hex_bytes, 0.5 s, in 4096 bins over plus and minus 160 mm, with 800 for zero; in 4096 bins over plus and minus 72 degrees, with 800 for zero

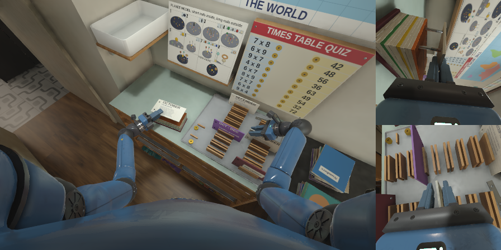R 350 726 407, -54 76 35, 54 0 84, 24. L -155 710 522, 75 0 66, 0 -100 0, 8. Base. Camera 821, 0 85 52, 100 0 0

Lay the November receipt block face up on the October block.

7DB7FF822800800800FEE8017A9803800800800FED800800800
